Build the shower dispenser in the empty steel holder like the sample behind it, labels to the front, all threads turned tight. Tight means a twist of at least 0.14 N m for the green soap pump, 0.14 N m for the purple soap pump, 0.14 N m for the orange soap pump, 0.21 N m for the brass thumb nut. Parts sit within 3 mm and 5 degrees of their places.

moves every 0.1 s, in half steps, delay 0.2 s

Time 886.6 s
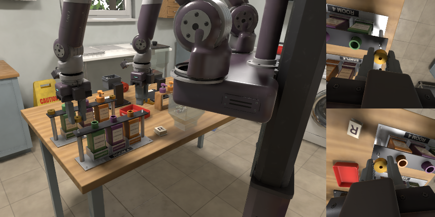C524 R483592465500600500462500407027e509470463 L433592419500600500426500432027e465473405

hold
L502498502
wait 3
L504500500
L502504500
L502508500
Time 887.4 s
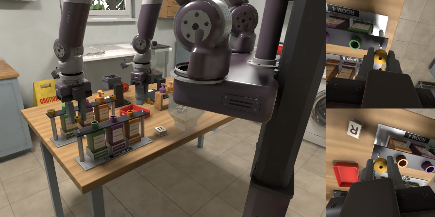C524 R483592465500600500462500407027e509470463 L433592419500600500426500432027e465473405

L502510500
L502510500
L502510500
L502510500
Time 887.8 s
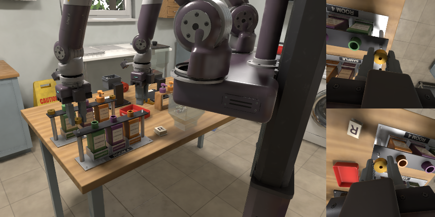C524 R483592465500600500462500407027e509470463 L433594419500600500426500432027e464475406

L502510500
L500508500
L502508500
L502510500
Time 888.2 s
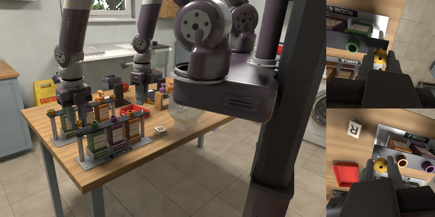C524 R483592465500600500462500407027e509470463 L433597419500600500426500432027e463477406

L502510500
L502510500
L504510500
L504510500
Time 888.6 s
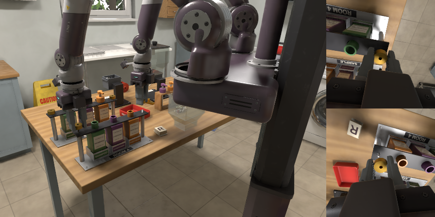C524 R483592465500600500462500407027e509470463 L433599419500600500426500432027e462479406

L502508500
L502508500
hold
L502498500
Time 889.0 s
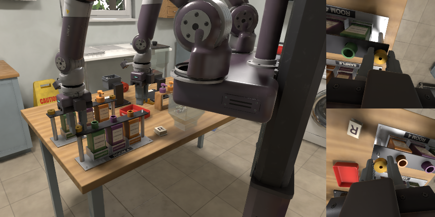C524 R482592465500600500462500407027e509470463 L433602419500600500426500432028e461481407

hold
hold
hold
hold
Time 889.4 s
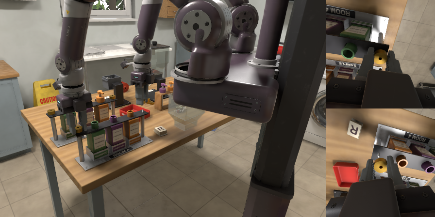C524 R483592465500600500462500407027e509470463 L433602419500600500426500432027e461481407

hold
R502500500
R504504502
R504508504
R504510504
R504510504
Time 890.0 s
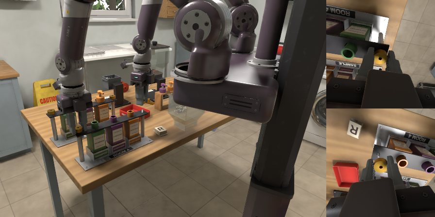C524 R483593465500600500462500407027e508470463 L433602419500600500426500432027e461481407

R504510504
R504510502
R504510502
R502508502
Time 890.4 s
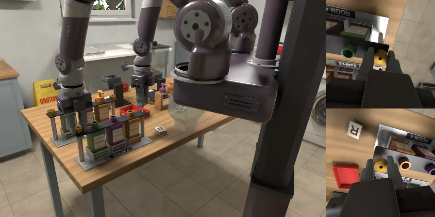C524 R483595466500600500462500407027e507472464 L433602419500600500426500432027e461481407

R502510502
R502510500
R502510500
R502510500
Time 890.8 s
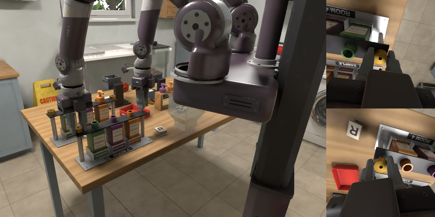C524 R483597466500600500462500407027e506474464 L433602419500600500426500432027e461481407

R502510500
R502510500
R502510500
R502508500
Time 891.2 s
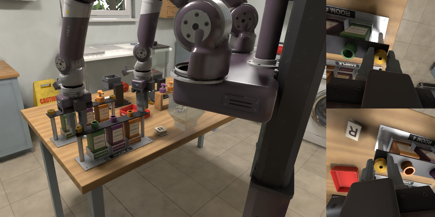C524 R483600466500600500462500407027e505476464 L433602419500600500426500432027e461481407

R502498500
hold
hold
hold
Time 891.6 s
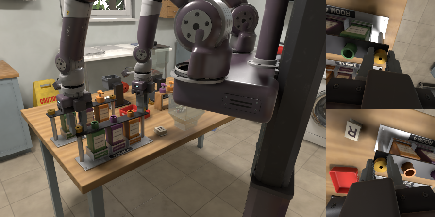C524 R483601466499600500462500407027e505477464 L433602419500600500426500432027e461481407

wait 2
R502498500500528500500 L502498500500528500492
R502498500500558500500 L502498500500558500500
R502498500500588500500 L502498500500588500500
R502498500500606500500 L502498500500604502500
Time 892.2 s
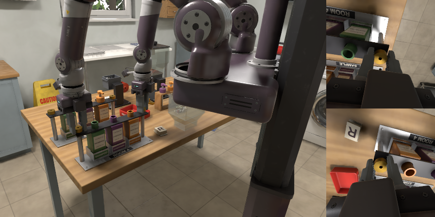C524 R483601466500600500456500410027e505477464 L433602419500600500422500437027e461481407

R502498500500614500500 L504498500500612502500
R502498500500616500500 L504498500498616500500
R502498500498616500500 L504498500498616500500
R502498500498616500500 L504498500500614500500
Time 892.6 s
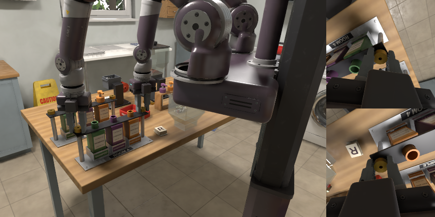C524 R483601466499600500408500461027e505477464 L433602419500600501400500503027e461481406

R502498500500618500500 L504498500500614500500
R502498500500618500500 L504498500500616502500
R502498500498618500500 L504498500500618502500
R502498500498618500500 L504498498500618500500
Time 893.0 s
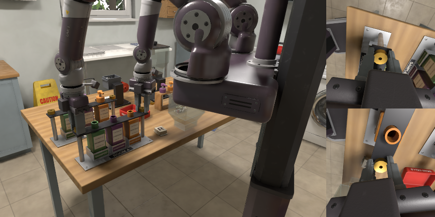C524 R483601466499600500405499533027e504477464 L433602419500600500427500569027e461481407

R502498500500616500500 L504498498498614500500
R502498500500618498500 L504498498498616502500
R502498500498618500500 L504498498498616502500
R502498500500618500500 L504498498498616500500
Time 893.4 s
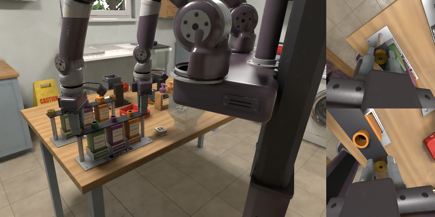C524 R483601466499600500462500593027e504477464 L433602419500600501503499600027e461481406

R502498500500618500500 L504498498498616500500
R502498500500618500500 L504498498498616500500
R502498500500620500500 L504498498498618500500
R502498500500618500500 L502498498498616500500
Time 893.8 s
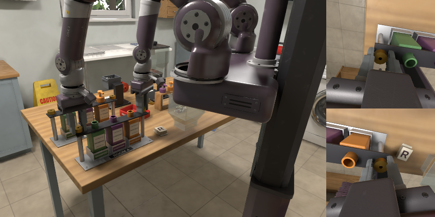C524 R483601466500600500553500585027e503477464 L433602419500600501582500557027e462481406

R502498500500618500500 L502498498500616502500
R502498500500616500500 L502498498500616502500
R502498500500616500500 L502498498498616502500
R504498500500618500500 L502498498498616502500
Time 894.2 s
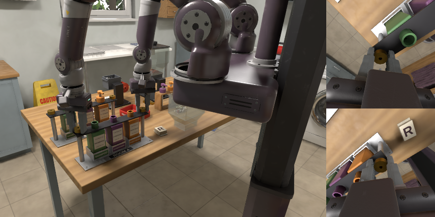C524 R483601466500600500597500526027e503477464 L433602419501600500599499487027e461481406

R504498500500618500500 L502498498500616502500
R504498500500618500500 L502498498500616502500
R502498500500616500500 L502498500500616502500
R502498500500610500500 L502498500498610502500
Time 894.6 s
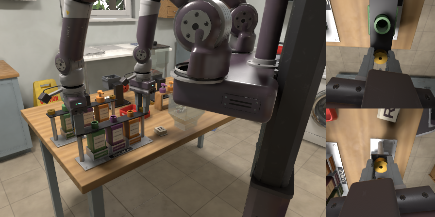C524 R483601466500600500577500436027e503477464 L433602419500600500548500412027e462481406

R502498500500572500500 L504498500498570500500
L504498500500528500500
hold
hold
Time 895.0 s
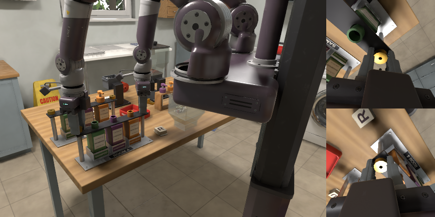C524 R483601466500600500516500401027e503477464 L433602419500600500479500402027e462482407

R502500500500500502511 L502498498500500500511
hold
L502498500
R504498500
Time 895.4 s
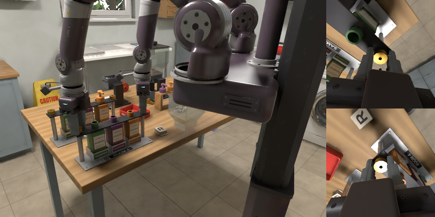C524 R483601466500600500515500401027e503477464 L433602419500600500477500403030e462481406

R504498500500496500500 L502498502500494500500
R502498500500472500500 L502498500500472500500
R502500500500444500500 L502498500500444500500
R502500500500414500500 L502498500500412500500
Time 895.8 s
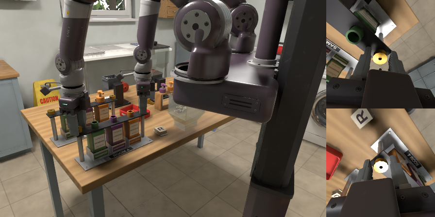C524 R483601466499600500517500402038e503477464 L433602419500600500480500402038e462482406

R502498500500392500500 L502498500500392500500
R502498500500382500500 L502498500500382500500
R502498500500380500500 L502498500500380500500
R502498500500380500500 L502498500502380500500
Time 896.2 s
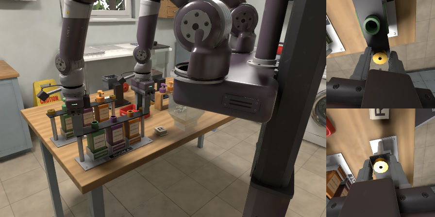C524 R483601466500600500574500433038e503477464 L433602419500600500544500410038e462482407

R502498500500378502500 L504498500502378500500
R502498500500380502500 L504498500500380500500
R502498500500378500500 L502498500500378498500
R502500500502380500500 L502498500500380498500
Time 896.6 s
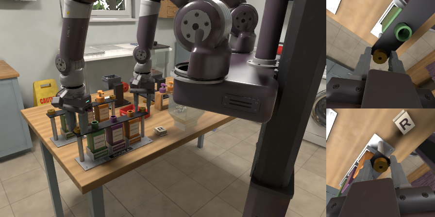C524 R483602466499600500599501513038e503477465 L433602419500600500597500476038e462481406

R502500500500380500500 L502498500500380500500
R502498500500380500500 L502498500500380500500
R502498500500380500500 L502498500502380500500
R502498500500378502500 L502498500502378500500
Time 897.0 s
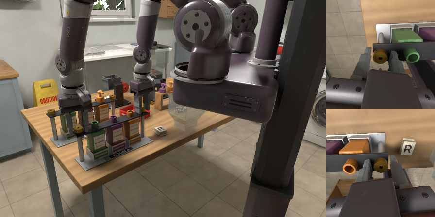C524 R483602466500600500555500583038e503477464 L433602419500600500582500558038e462482407

R502498500500380502500 L502498500500380500500
R502498500502380500500 L502498500500380500500
R502498500502378500500 L502498500502378500500
R502498500500380500500 L502498500502382500500
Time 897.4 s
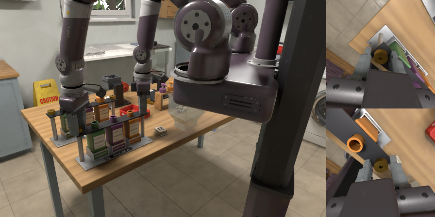C524 R483602466499600500471500596038e504477465 L433602419500600500508500600038e462481407

R502498500500380500500 L502498500502380498500
R502500500500380502500 L502498500500378498500
R502500500500380502500 L502498500500378500500
R502498502500380500500 L502498500500382500500
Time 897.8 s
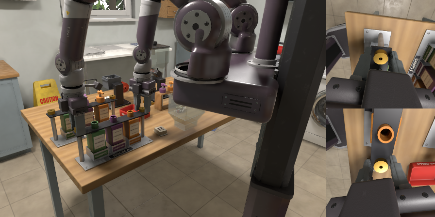C524 R483601466500600500408500540038e504477464 L433602419501600500429500570038e461482406

R502498500502378500500 L504498500500380500500
R502498500500380502500 L502498500500378500500
R504498500500382502500 L502498500500380500500
R502498500500380500500 L502498500502380500500
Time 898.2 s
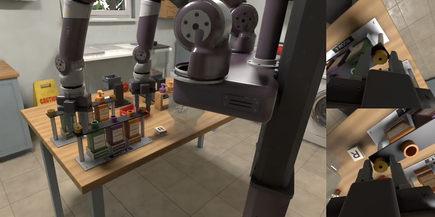C524 R483602466500600500410500456038e504477464 L433602419500600500400500492038e461482407

R502498500502386500500 L502498500502388500500
R502500500500426500500 L502498500500428500500
R504500500500472500482 L502498500500472500482
hold
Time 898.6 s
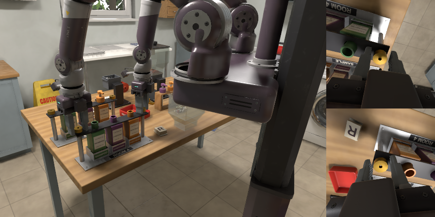C524 R483601466500600500463500407038e504477464 L433602419500600501432501427038e461482406

hold
hold
R502498500500504500492 L502498500498504502500
R502498500500528500500 L502498500498528502500
